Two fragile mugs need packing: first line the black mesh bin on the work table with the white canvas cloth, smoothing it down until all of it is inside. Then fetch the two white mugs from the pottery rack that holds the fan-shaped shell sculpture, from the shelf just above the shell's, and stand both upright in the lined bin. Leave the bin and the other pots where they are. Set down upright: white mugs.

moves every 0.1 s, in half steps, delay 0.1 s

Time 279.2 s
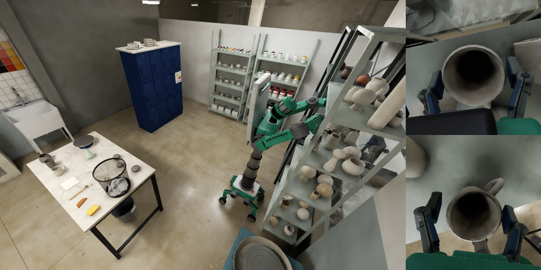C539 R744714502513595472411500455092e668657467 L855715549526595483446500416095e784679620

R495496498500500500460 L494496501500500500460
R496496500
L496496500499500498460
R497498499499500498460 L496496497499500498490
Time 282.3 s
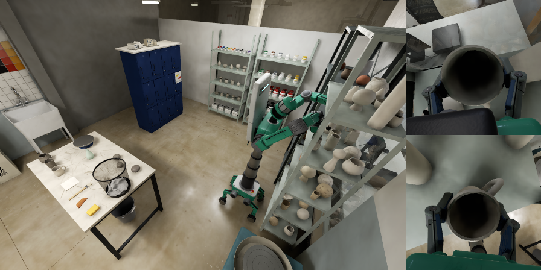C539 R744709502521588458411500455064e665653473 L855700550561567458443500418078e778673644

R495486498490500494500 L496438514481498469500e491502537
R497486499490500494500 L501438513482498471500
R497486499488500495500 L500436512479498470500
R495486498488500495500 L498438513479498470500
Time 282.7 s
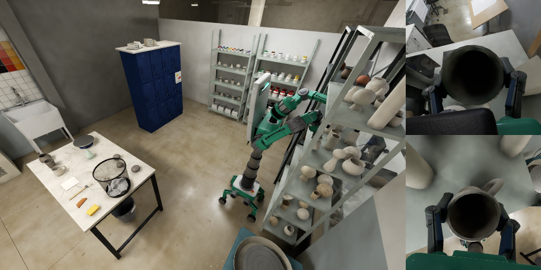C539 R744707502524584452411500455064e664651476 L856688553574546451444500417078e775672653

R495484498490500494500 L495438512481498469500
R495484498490500494500 L495440512482498471500
L495460507488500482500
hold
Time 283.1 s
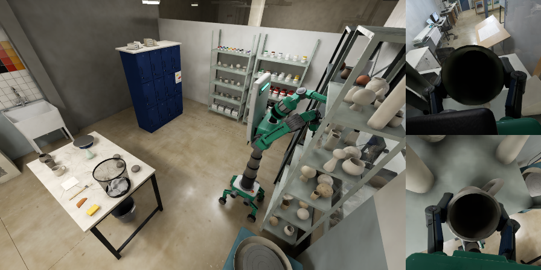C539 R744704502527579445411500455064e663649479 L856676555582522447445500416078e773672659

hold
hold
hold
hold
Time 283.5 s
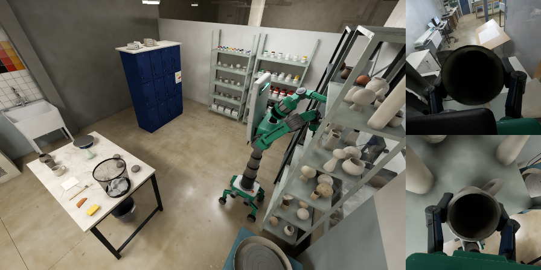C539 R745704502527579445411500455064e662649480 L856676556582521446445500416078e773673660

hold
R494496501
hold
L495494498
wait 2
B498500500
B491500500
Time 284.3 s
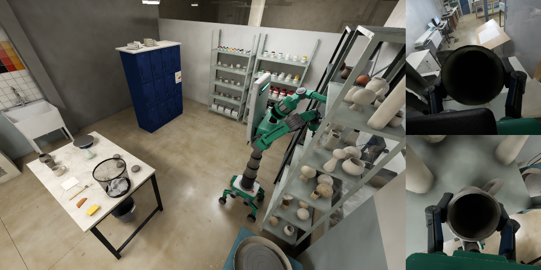C539 R744704502527579445411500455064e662649480 L856675556582521446445500416078e773673660

B482500500
B472500500
B463500500
B455500501
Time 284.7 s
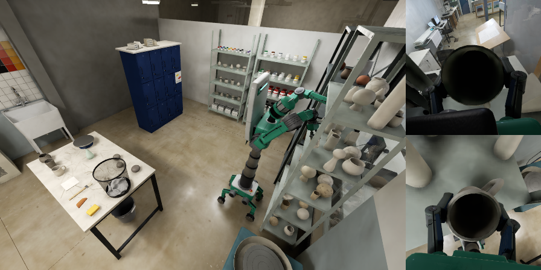C539 R739705505527579445411500455064e657649483 L851676559582521447445500416078e767673664

B448500501
B441500501
B435500500
B432500500
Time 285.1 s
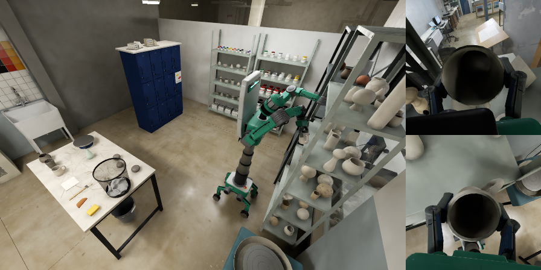C539 R721704518527579445411500455064e639649495 L833676571582521447445500416078e749673676

B430500501
B429500501
B429500501
B431500501
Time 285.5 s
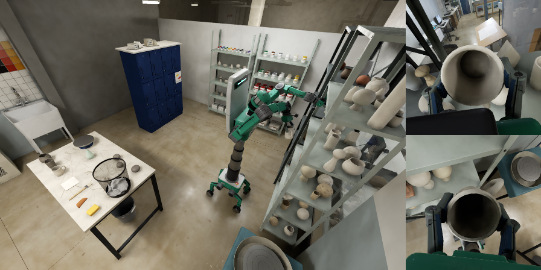C539 R696704534528579445411500455064e614649511 L807675588582521447446500416078e724673692

B434500501
B438500500
B444500500
B450500501
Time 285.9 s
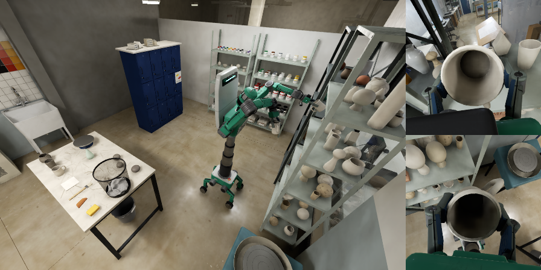C539 R672704550528579445411500455064e591649527 L784675604582521447446500416078e700673707

B458500501
B467500500
B476500500
B486500500
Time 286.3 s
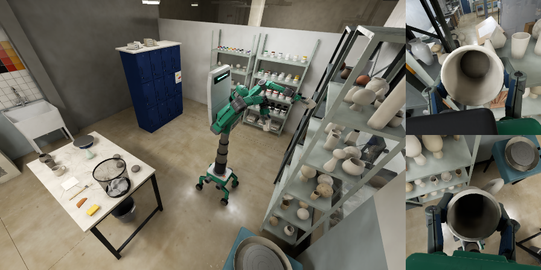C539 R657704560528579445411500455064e576649537 L768675615582521447446500416078e685673717

hold
hold
hold
hold
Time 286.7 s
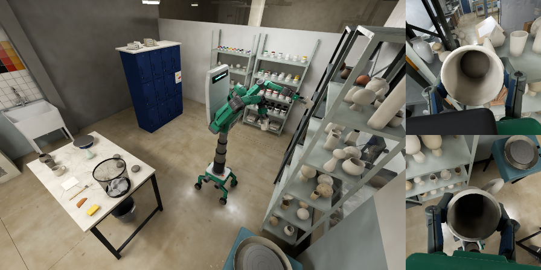C539 R655704562528579445411500455064e573649539 L766676616582521447446500416078e682673719

hold
hold
hold
hold
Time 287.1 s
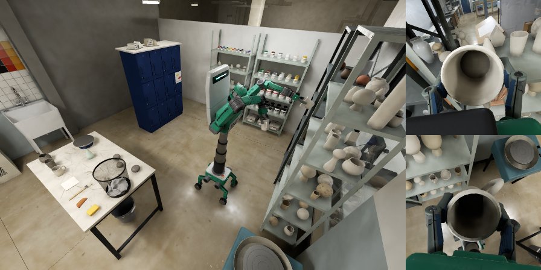C539 R654704562528579445411500455064e573649539 L766675616582521447446500416078e682673720

R508506507501496502500 L458496523507500512500
R519516514504490503500 L420498549515500524500e466492546
R522520522505488504500 L405506560520502528500e482516554
R522520522504488503500 L420522554521506525500e507540546
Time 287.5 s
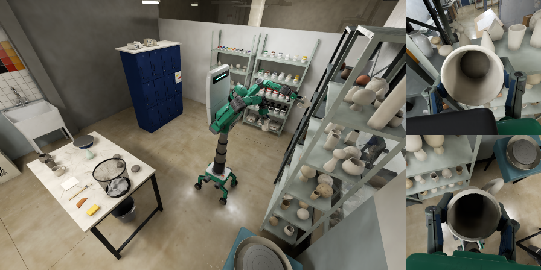C539 R657706563528580447412499452064e575650539 L758676621580530448446500416078e678672725

R529520518504488503500 L449530535520518516500e514546538
R529524516505486504500 L474530519520528507500
R528522517505486504500 L483532511520534503500
R523520517505488504500 L483530510519536501500
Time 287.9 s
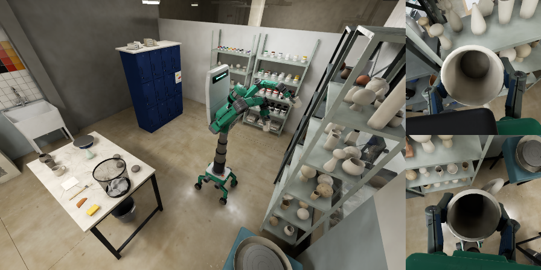C539 R663711568530582452417498444064e581653540 L747682629569547446436505423078e679680734

R521518518505488504500 L483534510516536500500
R524520519504488503500e536524503 L487536510516534500500
R526520518504488503500 L489540509519534501500
R525522516505488504500 L490540508519534501500
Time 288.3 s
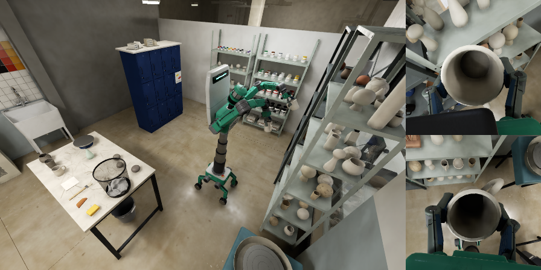C539 R670716572532585458423497437064e587656540 L745690632554555436419513443078e680687738

R523520517505488504500 L489540509518534499500
R524520519504488503500 L487538510518534499500
R524518519504488503500 L487536510518534499500
R524520519505488504500 L488538511517534502500
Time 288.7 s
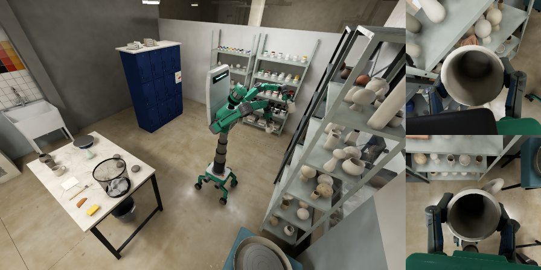C539 R676722575532587463429497430064e593660541 L743699634537564433407519467078e683691739

R523520517505488504500e537530505 L490540510517534502500
R524520519504488503500 L489540509519534501500
R526520518504488503500 L489540509518534499500
R524520519505488504500 L487538510518534499500
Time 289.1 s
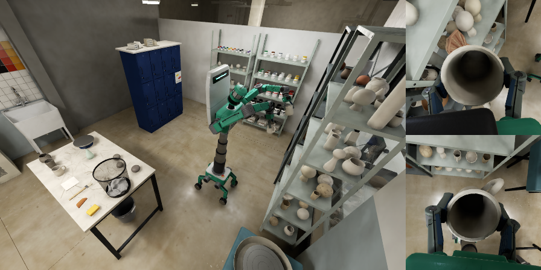C539 R682727580532589468435497424064e599665542 L742708636519573435402520494078e685694738

R522520520505488504500 L488536511518534499500
R524518519504488503500 L488538511519534501500
R525520516504488503500 L488540511519534501500
R525520516504488503500 L490540510519534501500
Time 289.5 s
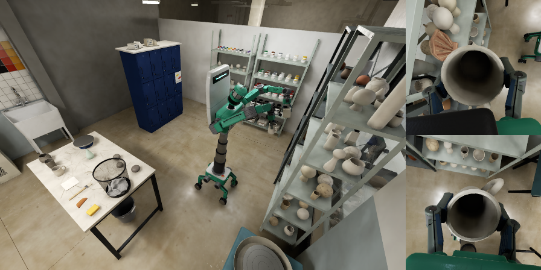C539 R688732584532591474442497419064e605670544 L740717638504581442404519521078e688695735

R524520519505488504500e532538512 L490538510518534499500
R524520519505488504500e535542513 L488536511518534499500
R524520519504488503500 L488538511519534501500
R524520519504488503500 L490538510519532501500
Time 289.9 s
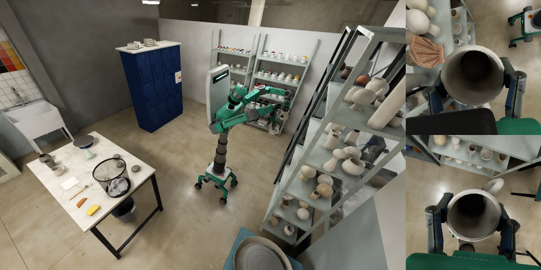C539 R695737587531593480449498414064e610677546 L739727641490588454413515547078e691695730

R524520519505488504500 L490538510518534499500
R523518517505488504500 L489538513518534499500
R523518517504488503500 L489538513519534501500
R520518516504488503500 L491534512517530502500
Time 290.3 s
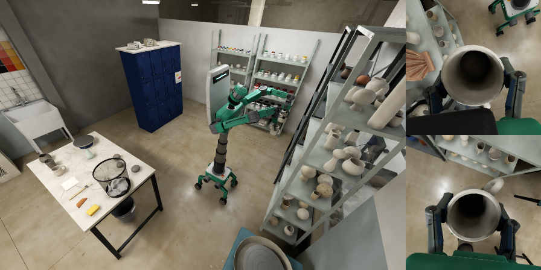C539 R701742592529595485457499410064e615683549 L738736643480593470428507569078e694695724

R510510510503492501500 L492520507510520501500
R500500504 L494504501
hold
hold
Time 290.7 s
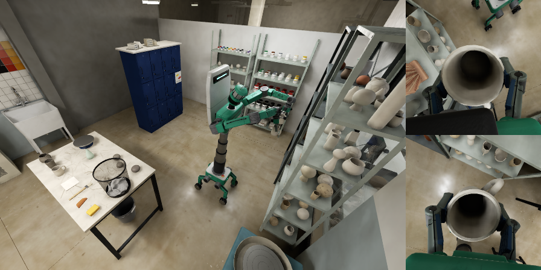C539 R705745594529595489463500407064e618687552 L737742645475595481439500579078e695695721

hold
hold
R498496497
L497496499
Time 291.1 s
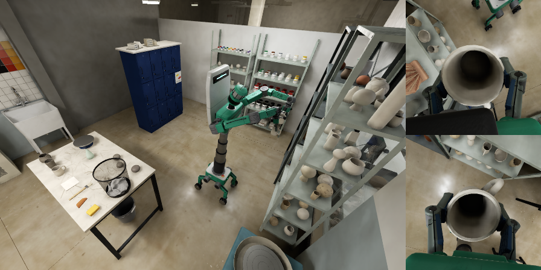C539 R705745594529595488463500407064e618687552 L737741645475595481439500579078e695695721

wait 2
L495494498
hold
B500498497
B500492489
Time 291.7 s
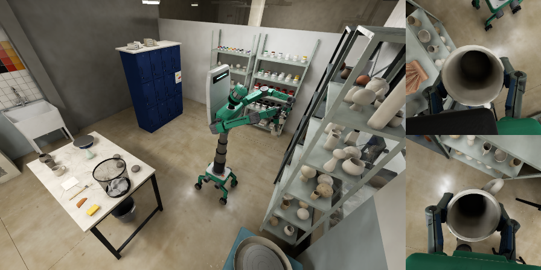C539 R705745594529595488463500407064e618687552 L737741645475595481438500579078e695695720

B500483476
B499474463
B498465452
B498458442
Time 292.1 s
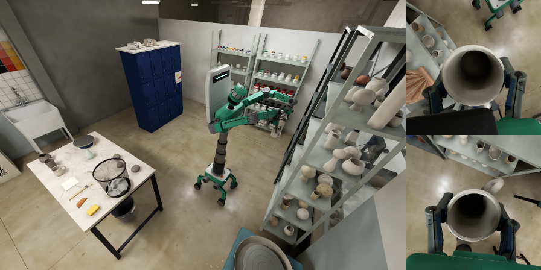C539 R700745582528595486457499410064e609686543 L736742631474595481444500583078e697695707

B498453433
L490492494501500497500 B497450427
B496447423
B496446422
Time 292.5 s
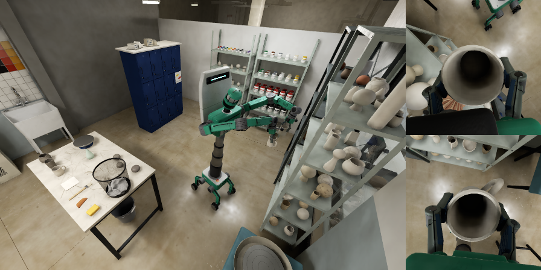C539 R675745541525595482440501420064e578686521 L719741583472595488461500592078e697694666

B496447422
L500496509 B496448424
B497452430
B498457437
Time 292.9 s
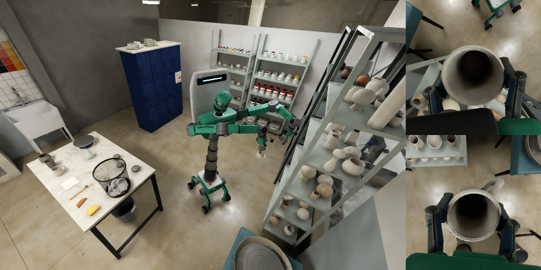C539 R638745504520595477424500435064e541686507 L690741534470595495482500598078e688695620

B498463446
B498470457
B499478469
B500487481
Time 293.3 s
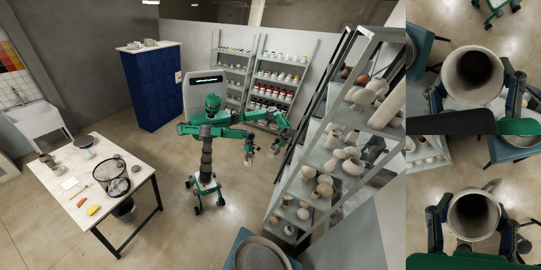C539 R606745482517595474414501448064e513687502 L662741503470595500498500600078e676695590

B501496492
B503500494
B507500488
B512498479
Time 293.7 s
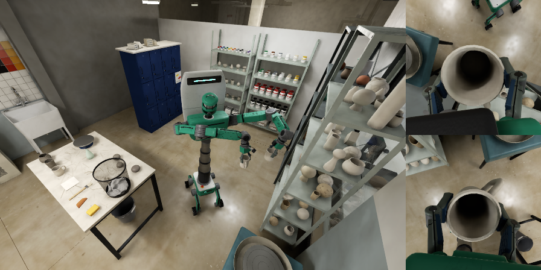C539 R599745478515595473412500452064e507687501 L656741497470595501502500600078e673695582

B517496471
B521495464
B524494456
R486494499 B528494448
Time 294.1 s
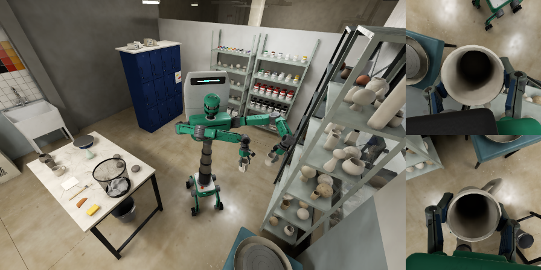C539 R593745466512595471409499459064e499687495 L651742480469595503510500599078e672695563

B532494442
B535494437
B538493432
B540492427
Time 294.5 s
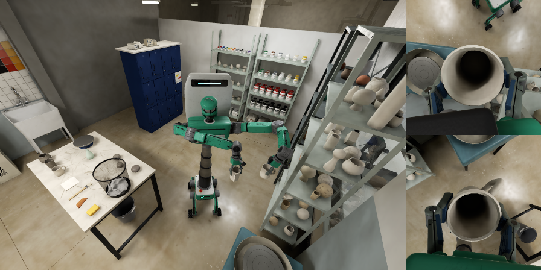C539 R570745442508595470403500475064e484687487 L630741446470595508527500596078e666695524

B542491422
B544490419
B546489417
B547489415
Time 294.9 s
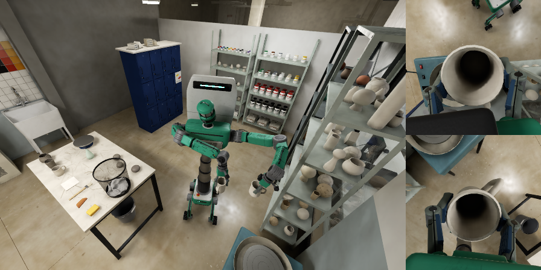C539 R538745416501595469400500497064e463687479 L598742407473595515548500588078e649695476

B547489415
B546489415
B546489415
B545490417
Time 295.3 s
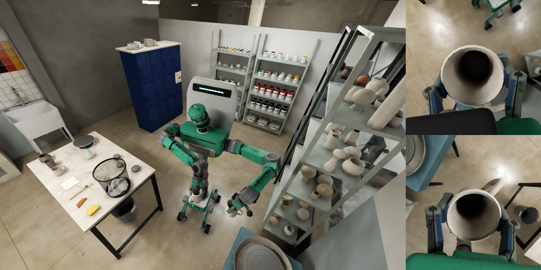C539 R494745397493595470403500522064e438686477 L550742373477595521568500573078e617694427

B545490419
B543490422
B541491425
B538492430
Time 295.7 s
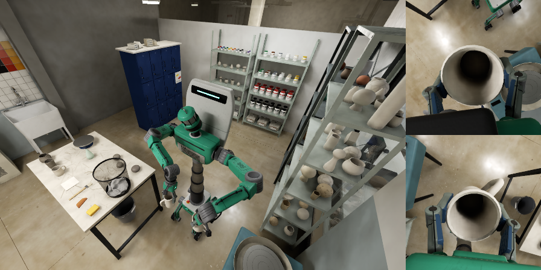C539 R450745390486595472411500545064e414686481 L498742353483595526584500555078e577695389

B535492435
B532493441
B529494447
B525495454
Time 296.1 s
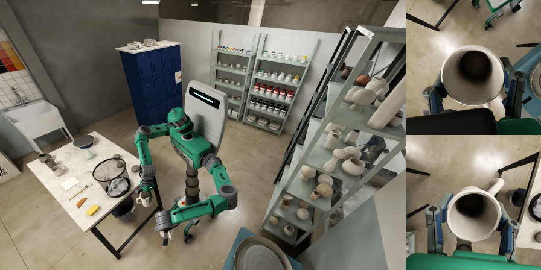C539 R413745392481595475421500561064e397687488 L454742347489595529593500537078e538695367

B521496462
B517497469
B513498476
B508499485
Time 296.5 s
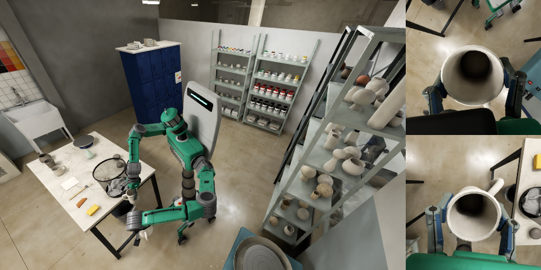C539 R392745397479595478429500570064e387687493 L426741347492595530596500526078e513695357

B504500493
B502501495
B502505491
B504509483
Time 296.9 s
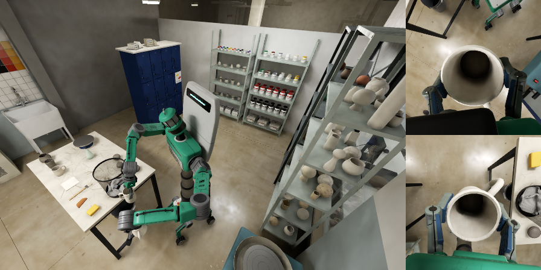C539 R387745398478595479431500572064e385687494 L420741348493595530597500523078e506695354

B506514475
B509518467
B511522459
B513526452
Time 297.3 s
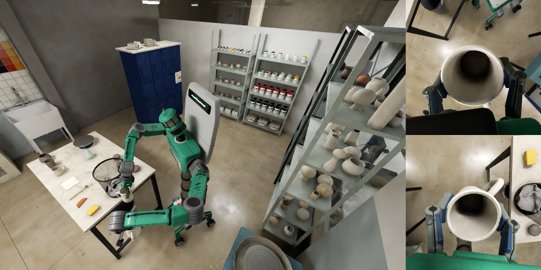C539 R380745399476595480436500577064e385687494 L409741346495595530599500516078e496695347

B514529445
B516532440
B519535434
B521538428
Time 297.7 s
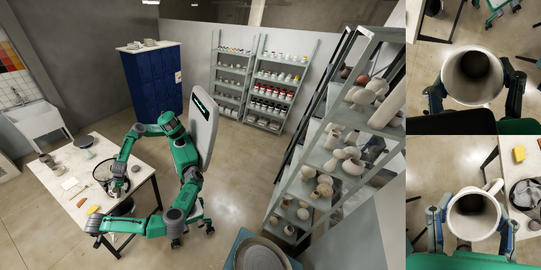C539 R366745401473595484449500586064e386687495 L387742344500595531600500501078e472695332

B521539424
B522541421
B524542418
B524543416
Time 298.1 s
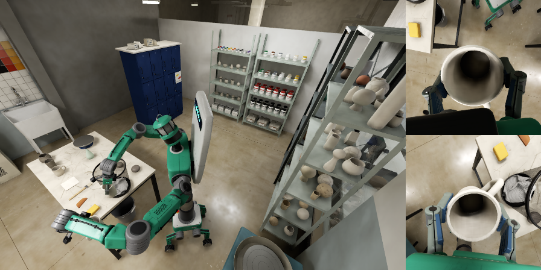C539 R347745408470595490469500595064e387687496 L355742349507595530598500479078e435695318

B524544415
B524545414
B525545415
B524543417
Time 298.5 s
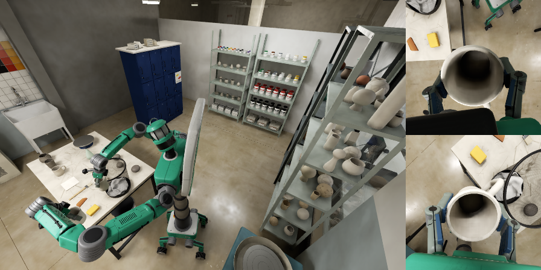C539 R328745422469595498494500600064e388687498 L321741362514595528589500455078e391695312

B523542418
B522541420
B522540424
B520537429
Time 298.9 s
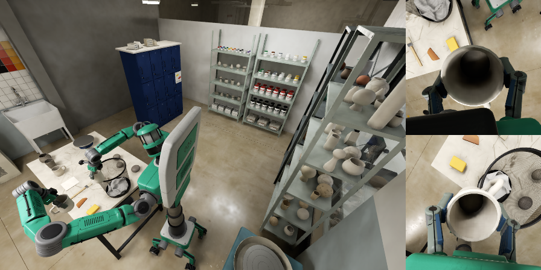C539 R313745439469595506518500598064e390687498 L292742383520595524576500435078e348695317

B518534434
B517532439
B515529445
B513526452
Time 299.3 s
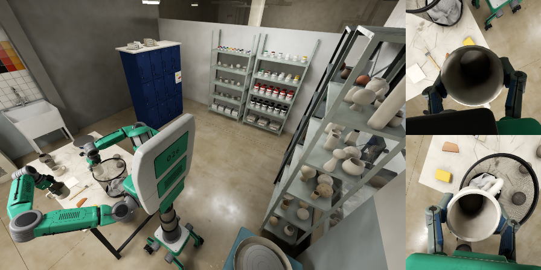C539 R304745455471595511537500593064e392687498 L272742404524595519562500421078e314695329

B511522459
B509518466
B506513475
B504509483
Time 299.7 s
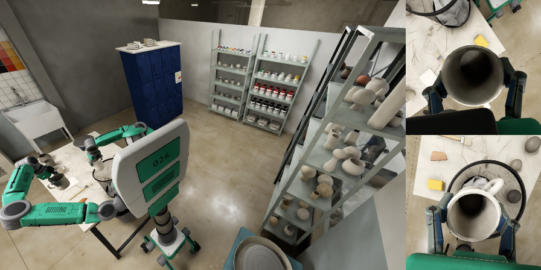C539 R300745467473595515549500587064e392687498 L262742420527595516551500414078e294695340

B502505490
hold
hold
hold
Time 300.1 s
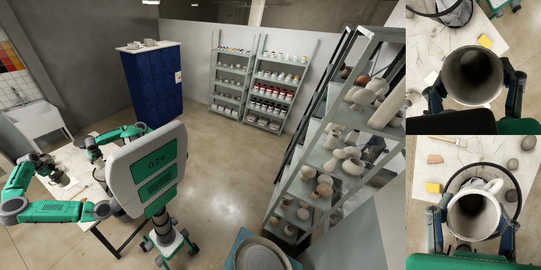C539 R300745470473595516552500586064e393686498 L260741425527595515548500412078e289695343

hold
hold
R526522527494502490500
R550550552489506481500
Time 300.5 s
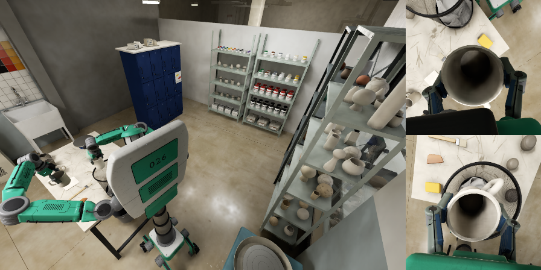C539 R300745470473595516552500586064e393687498 L260741425527595515548500412078e289695343

R552572560488506482500e504542557
R540584547490504485500e496552543
R524594523e485556522
R512600505e477554504
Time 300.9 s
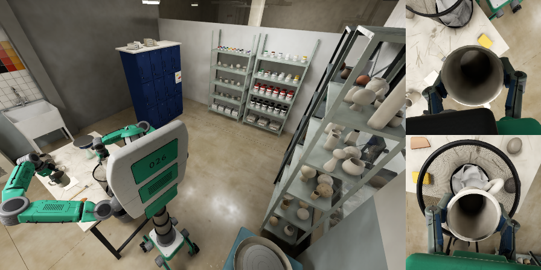C539 R308760480486599509554500584064e395693509 L260741425527595515548500412078e289695343

R505604497e475556496
R503602496e476558493
R503602498e476564493
R504602500e477568492
